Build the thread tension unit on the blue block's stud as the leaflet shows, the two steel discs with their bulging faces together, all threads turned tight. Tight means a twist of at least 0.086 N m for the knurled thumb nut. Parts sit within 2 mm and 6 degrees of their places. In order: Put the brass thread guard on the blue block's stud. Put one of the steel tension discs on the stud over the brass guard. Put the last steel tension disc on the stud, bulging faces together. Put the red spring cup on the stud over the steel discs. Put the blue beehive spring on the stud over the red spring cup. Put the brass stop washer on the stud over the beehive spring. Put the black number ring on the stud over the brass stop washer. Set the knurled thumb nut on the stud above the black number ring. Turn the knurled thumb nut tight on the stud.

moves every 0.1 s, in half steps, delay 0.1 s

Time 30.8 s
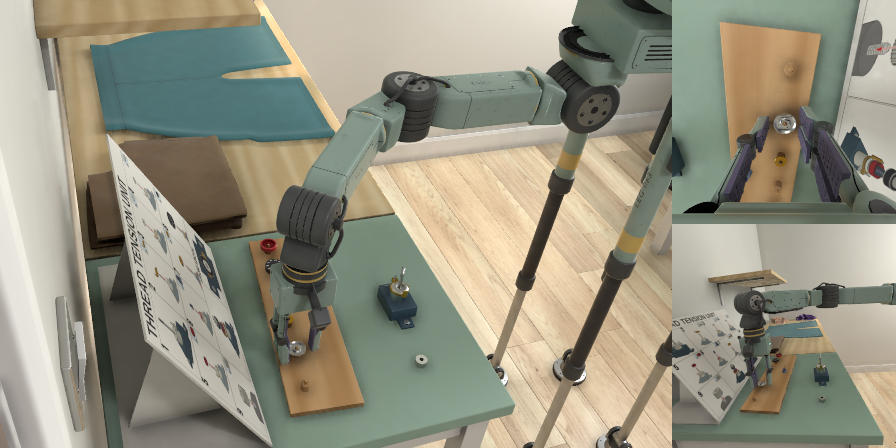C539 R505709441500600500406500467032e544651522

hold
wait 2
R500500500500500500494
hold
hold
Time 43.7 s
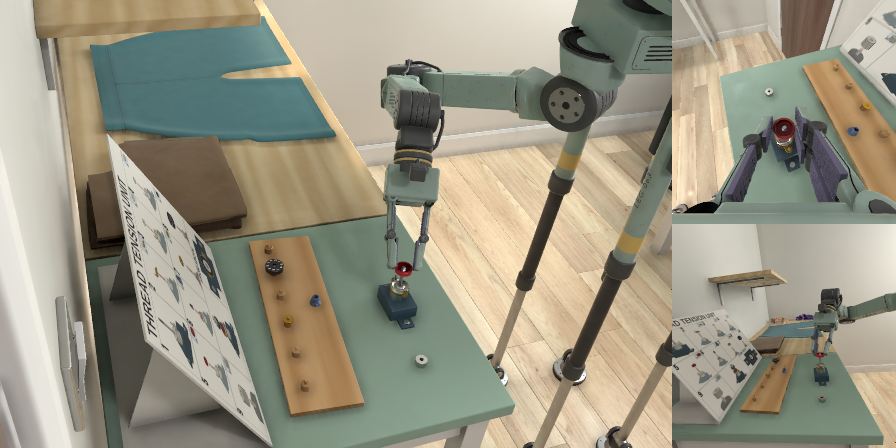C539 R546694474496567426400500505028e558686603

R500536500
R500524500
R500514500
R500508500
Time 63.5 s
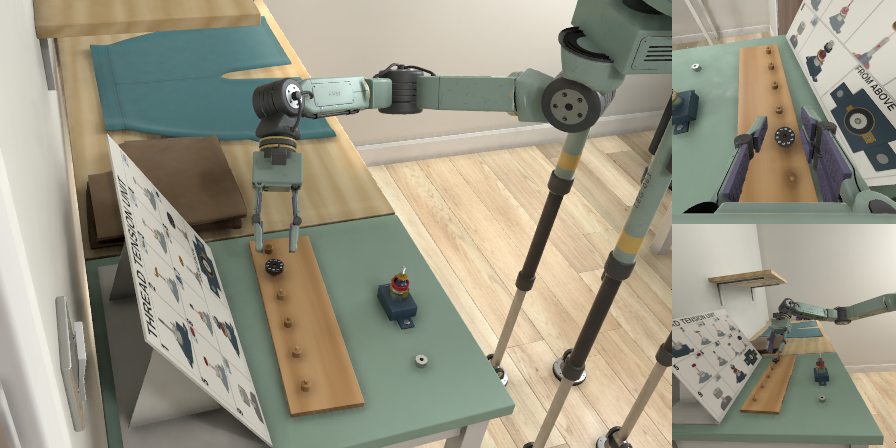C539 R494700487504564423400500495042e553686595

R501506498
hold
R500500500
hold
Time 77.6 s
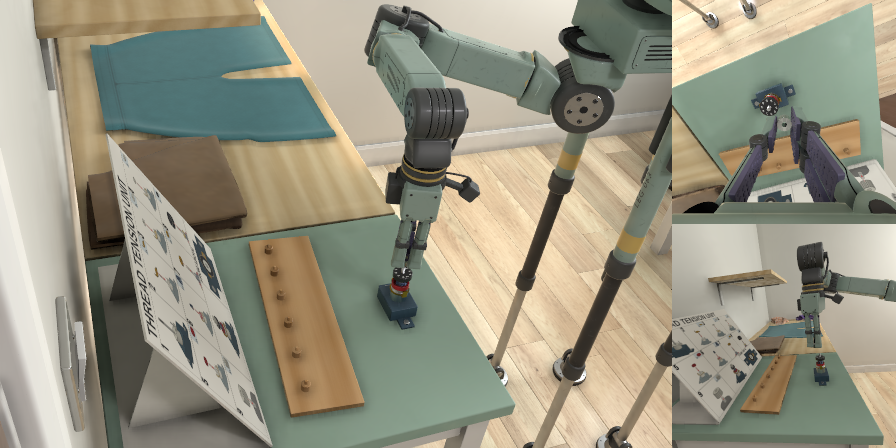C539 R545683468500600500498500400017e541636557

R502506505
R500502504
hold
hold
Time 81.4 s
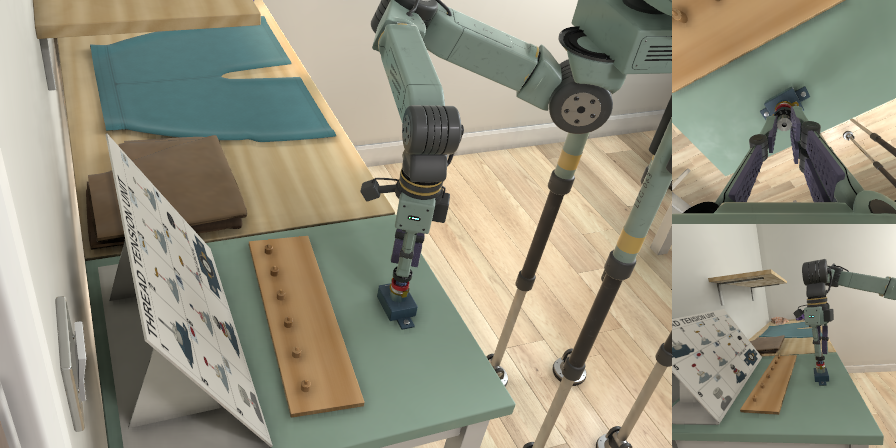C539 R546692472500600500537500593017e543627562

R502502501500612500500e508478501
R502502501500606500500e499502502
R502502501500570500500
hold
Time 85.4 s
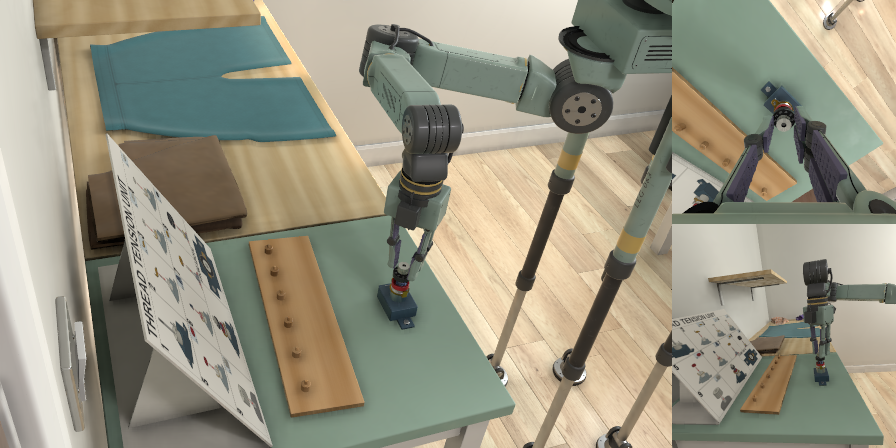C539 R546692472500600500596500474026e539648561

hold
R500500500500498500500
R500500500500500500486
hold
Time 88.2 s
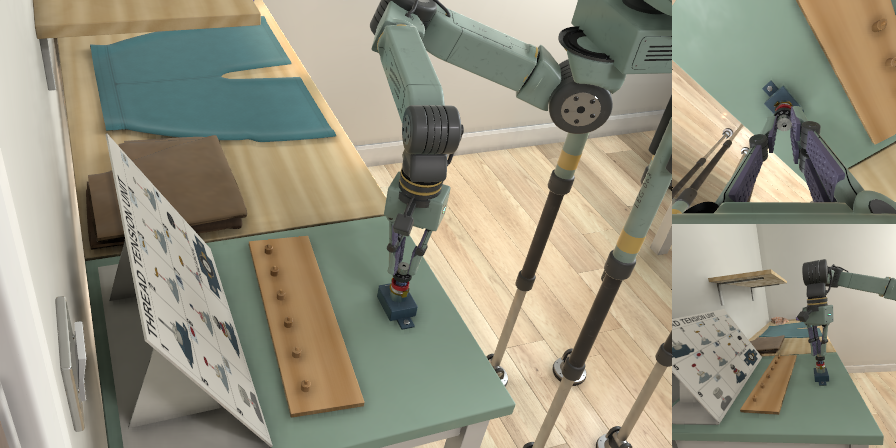C539 R546692472500600500418500557017e543627563

R500500500500618500500
R500500500500616500500e498504499
R502500501500618500500e498506499
R502500501501616498500
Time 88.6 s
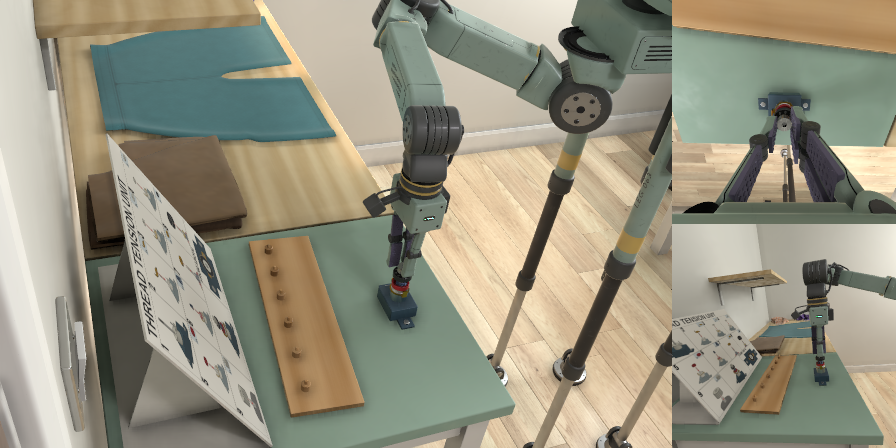C539 R546692472499600500486500599017e543628563

R502500501501618498500e498506499
R502500501500618500500
R502500501500618500500
R502500501500616500500e510472502
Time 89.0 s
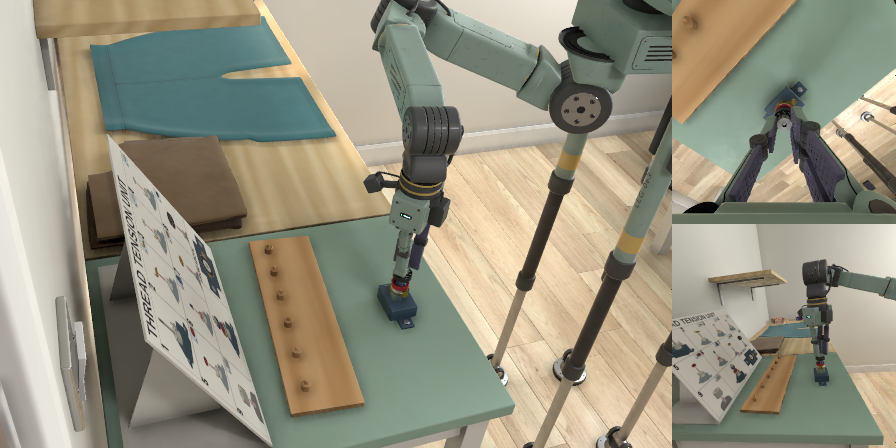C539 R546693472500600500564500577017e544626562

R502500501500592500500
R502500501500548500500
hold
hold
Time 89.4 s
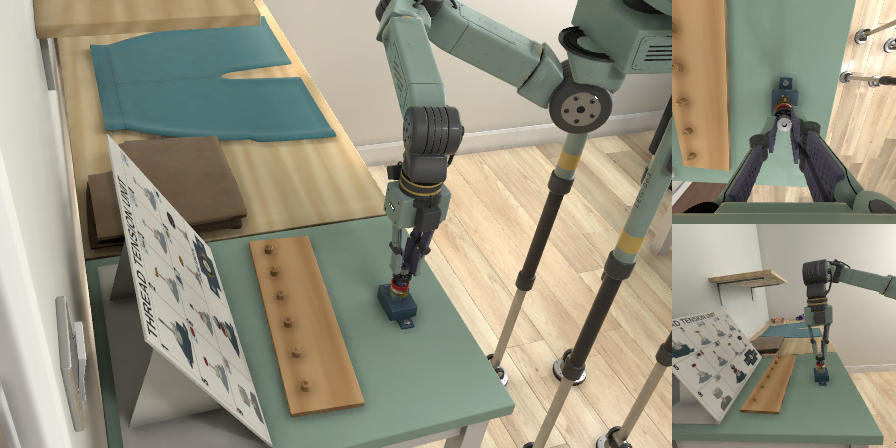C539 R546693472499600500594500535017e545623562

R502500501500500500510
R502500501500500500509
hold
hold
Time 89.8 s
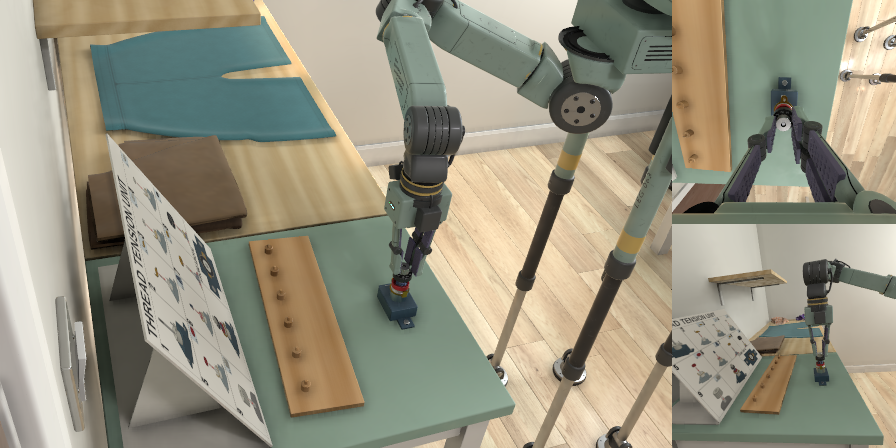C539 R546693472499600500594500535026e545623562

R498500499500492500500
R498500499500454500500
R500500500500412500500
R500502500501388498500
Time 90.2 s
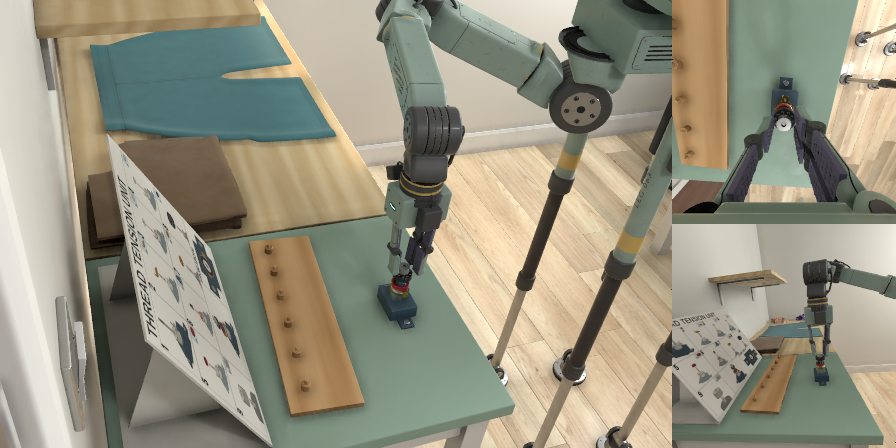C539 R546692472499600500584500554026e544626563

R500500500500384500500
R501500498500384500500
R502500501500384500500
R500500500500382500500e490536498
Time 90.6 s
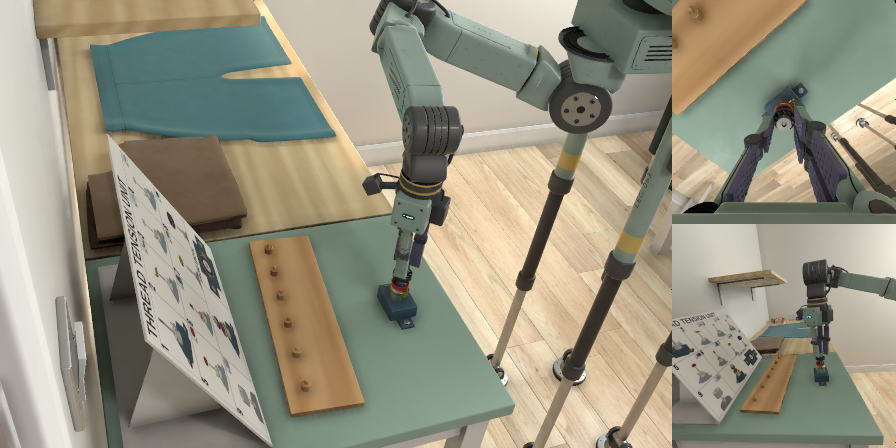C539 R546692472500600500519500598026e542632563

R500500500500382500500
R500500500500384500500
R500500500500382500500
R500502500500384500500
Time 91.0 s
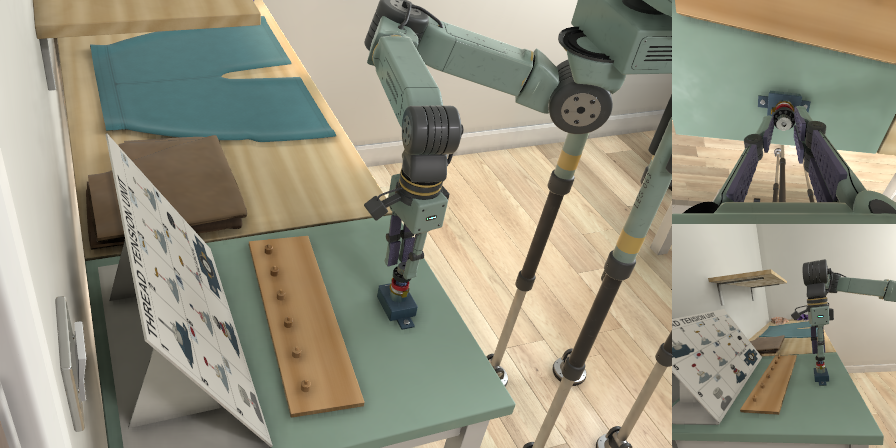C539 R546692472500600500441500580026e540638562

R500502500500382500500
R502500501500382500500
R500500500500384500500
R500500500499384502500
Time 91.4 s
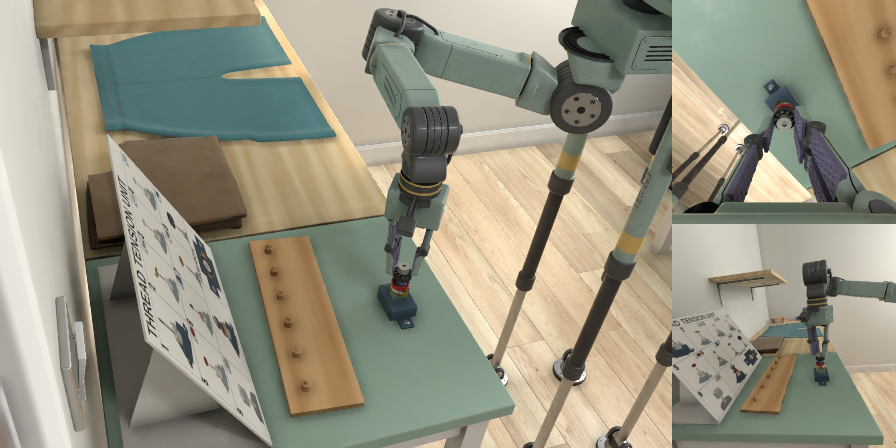C539 R546693472500600500401500511026e540642562

R500500500500382500500e495526496
R500500500500384500500
R500500500500384500500
R500500500500384500500e502488501
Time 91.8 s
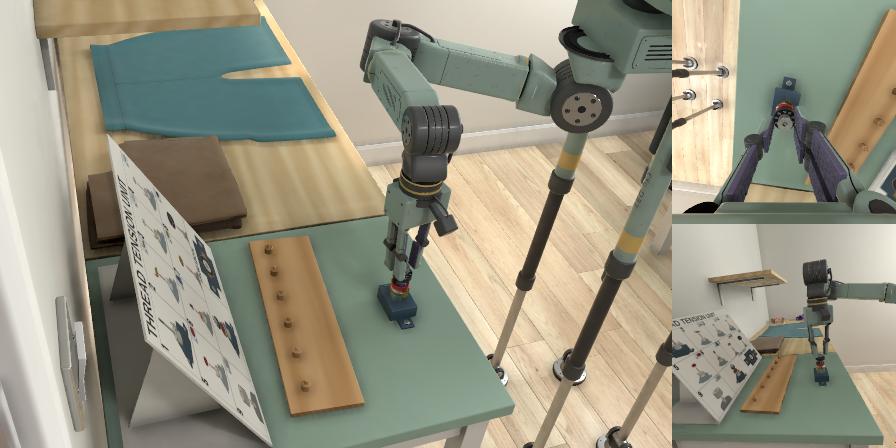C539 R546693472500600500424500435026e539647561

R500500500500382500500
R499500502499384502500
R500500500500382500500
R500500500500380500500e500502496
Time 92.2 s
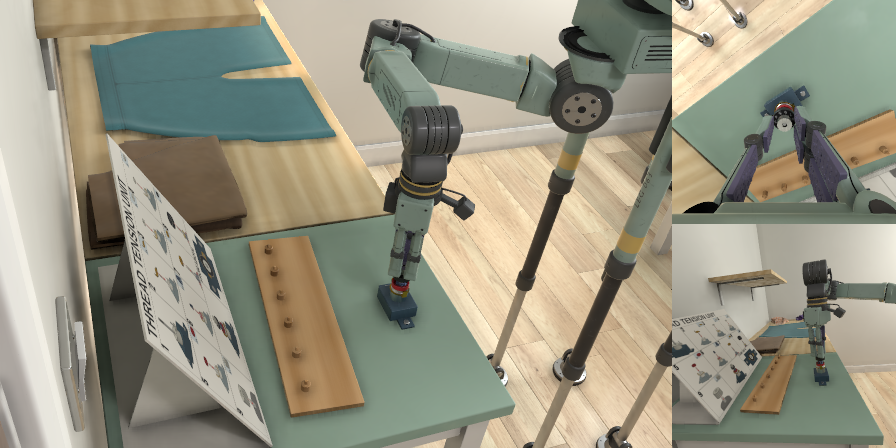C539 R546693473500600500496500400026e539647561

R500500500500382500500e503482499
R500500500499384502500
R498500499499382502500
R498500499500384500500
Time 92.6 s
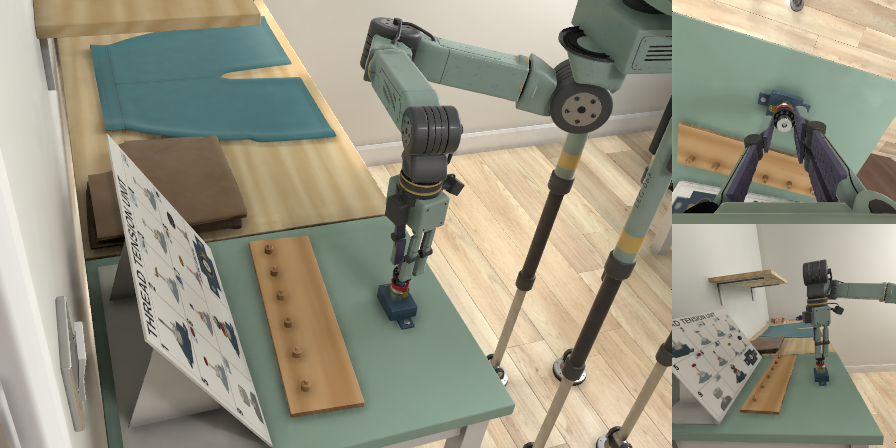C539 R546693472500600500571500430026e539646562

R500500500502390501500
R500500500500428500500
R500500500500472500500
hold
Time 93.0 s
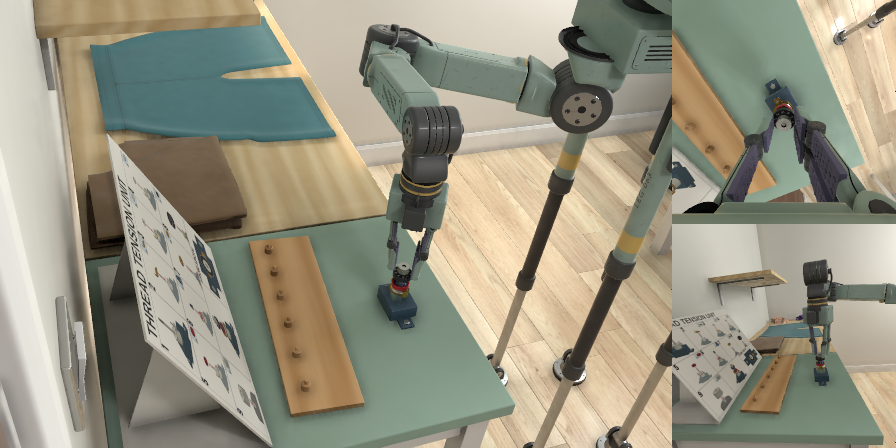C539 R546693472500600500599500484026e539648561

R500500500500500500486
hold
hold
hold
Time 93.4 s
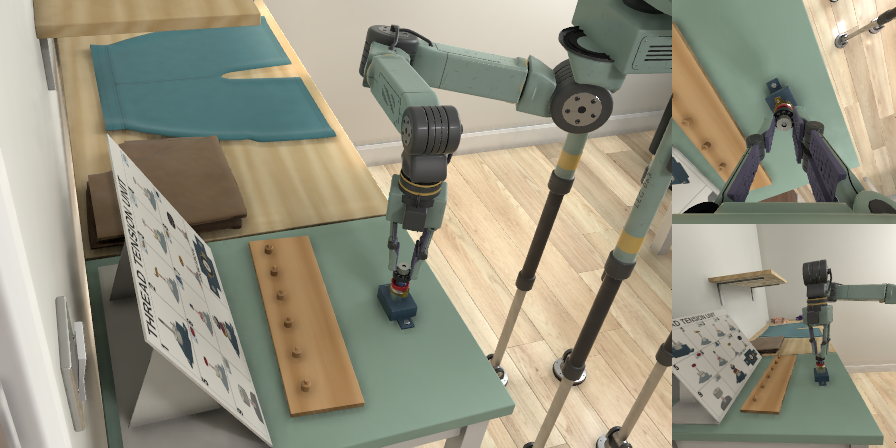C539 R546693472500600500599500485018e539648561

hold
hold
R500500500500508500492
R500500500500546500500
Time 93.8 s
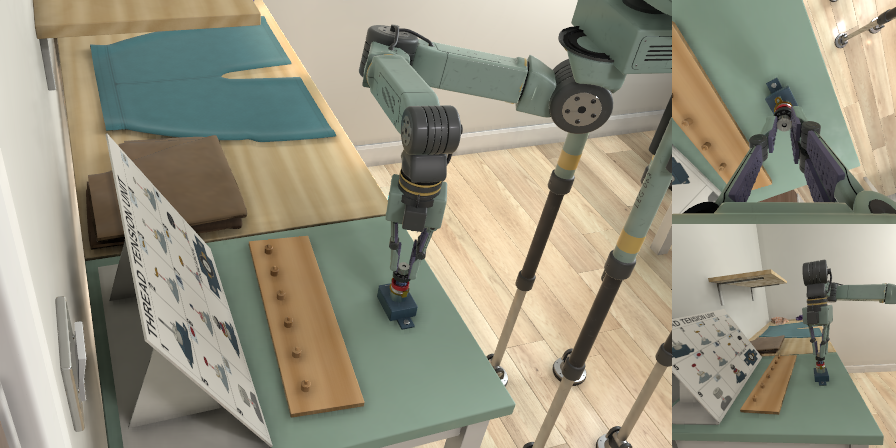C539 R546693472500600500599500483017e539648561

R500500500500588500500
R500500500500612500500
R500500500500616500500
R500500500500618500500
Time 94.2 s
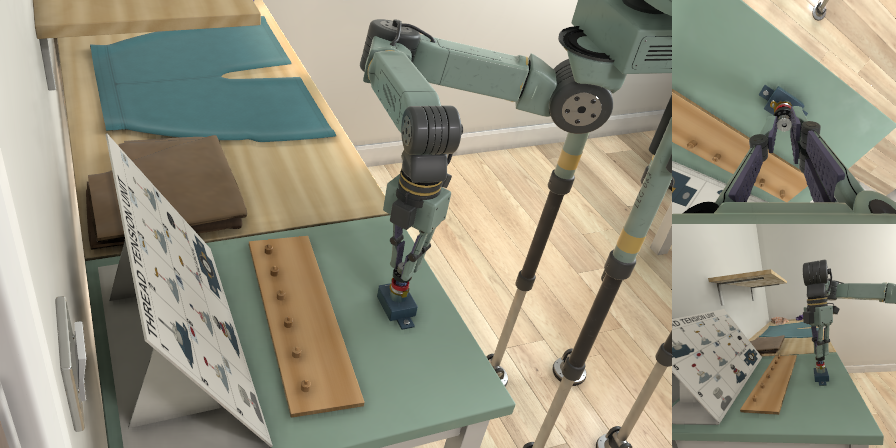C539 R546693472500600500565500424017e539644562

R500500500500618500500
R500500500500618500500
R500500500500616500500
R500500500500618500500
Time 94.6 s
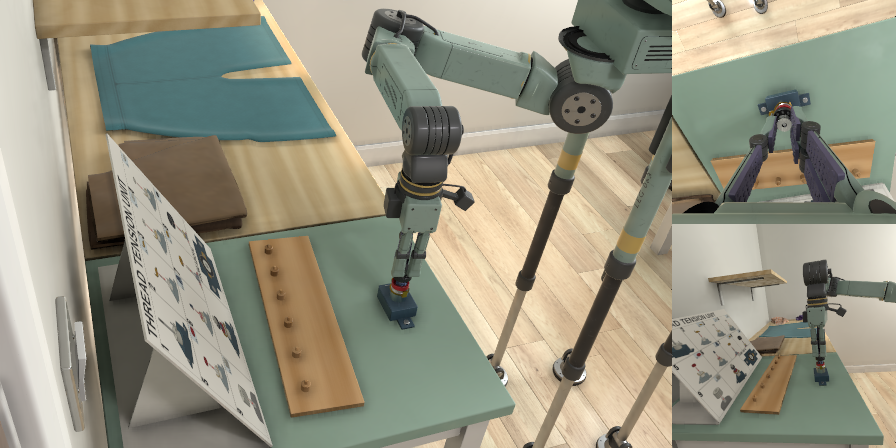C539 R546693472500600500489500401017e540640562

R500500500500618500500
R500500500500616500500
R500500500500620500500
R500500500500616500500
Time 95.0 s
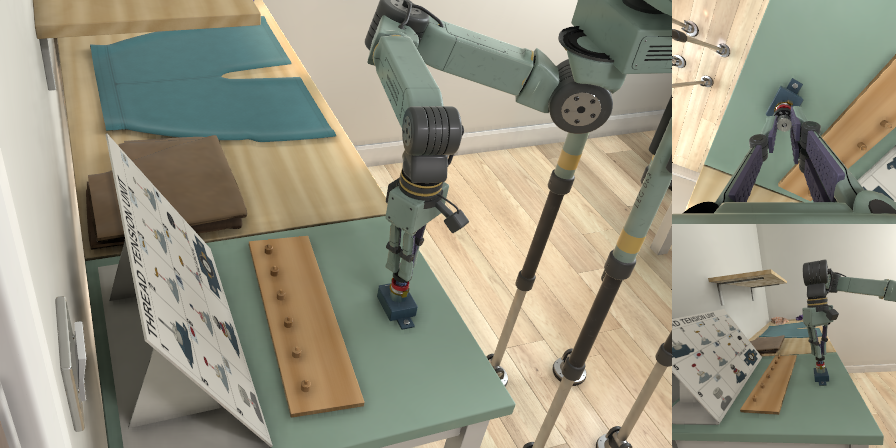C539 R546693472500600500419500442017e541634562

R500500500500616500500
R500500500500616500500
R502500501500618500500
R502500501500618500500e508476501
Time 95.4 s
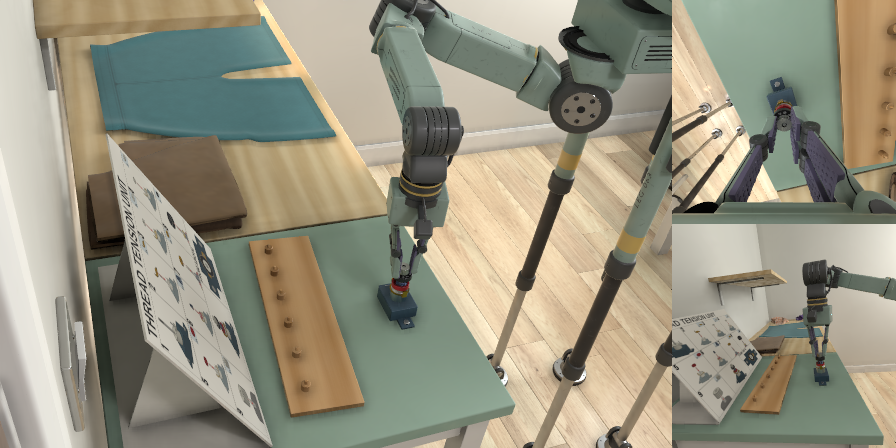C539 R546693472500600500402500520017e543628562

R502500501500618500500e499502502
R502500501500616500500
R502500501500618500500e498506499
R502500501500616500500e497508501
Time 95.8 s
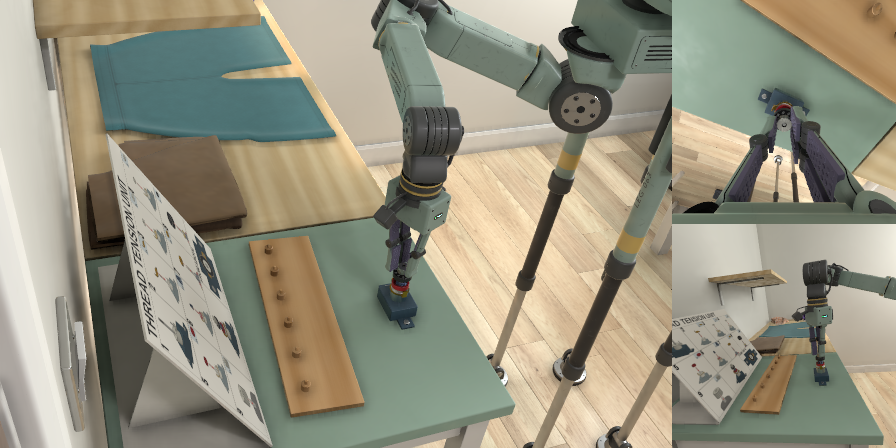C539 R546693472499600500448500585017e543627563

R500500500501618498500
R502500501499616497500e498504499
R502500501500616500500e499504502
R502500501500616500500
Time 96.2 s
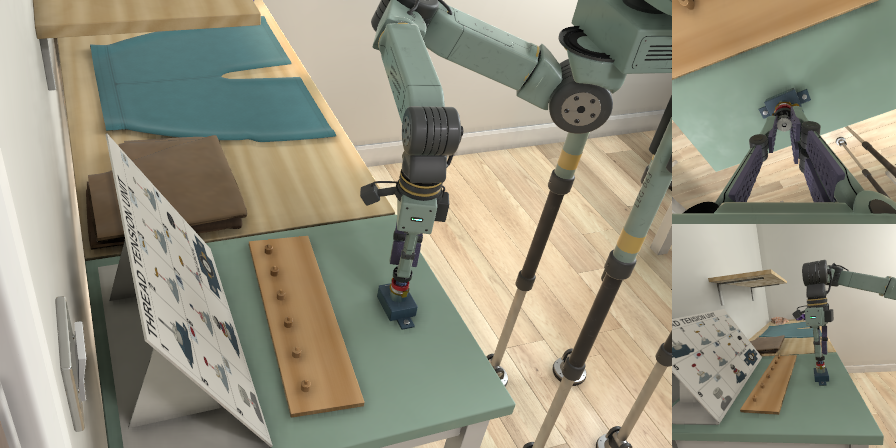C539 R546693472500600500527500596017e543628563

R502500501500618500500e500500500
R502500501500620500500e497506501
R500500500501610498500
R502500501501570498500
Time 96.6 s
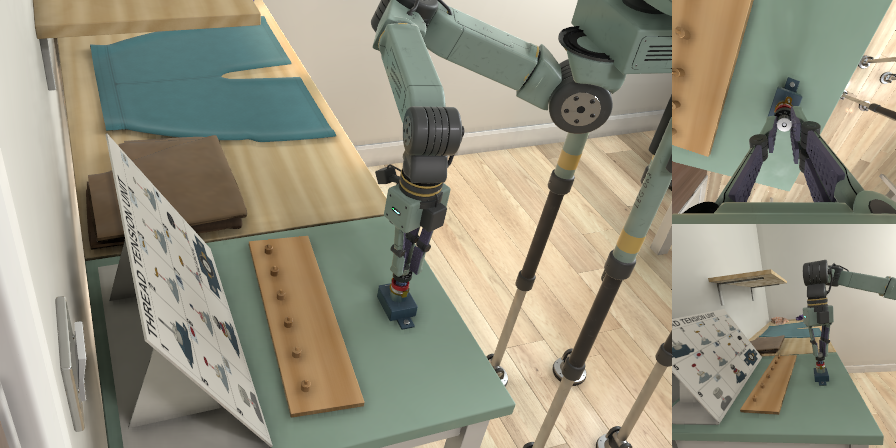C539 R546693472500600500589500546017e543627562

R502500501500530500500
hold
hold
R500500500500498500510
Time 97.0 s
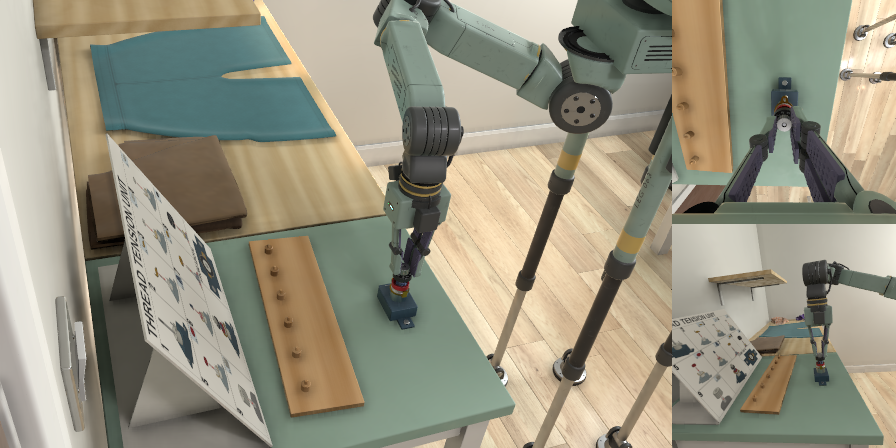C539 R546693472500600500594500534017e544626562

R500500500500498500509
hold
hold
R500500500500492500500
